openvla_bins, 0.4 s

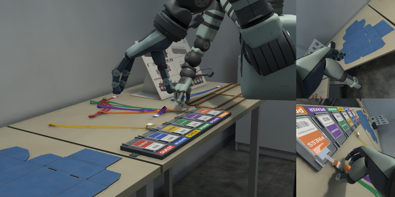R 145 29 1535, 2 96 27, -56 23 -80, 16, tips 14 19 90, 14 59 92, 5 37 62, -8 34 55. L -7 -20 732, 2 97 24, 98 3 -20, 81, tips 13 10 103, 18 -89 104, 3 -90 105, -11 -90 102. Base. Camera 427, -2 -97 -24

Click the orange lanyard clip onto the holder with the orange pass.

128 124 127 128 128 128 49 128 128 128 128 128 128 128 128 128 128 128 128 128 128 128 128 128 128 255 128 128 128 128 128 128 128 128 128 128 128 128 128 128 128
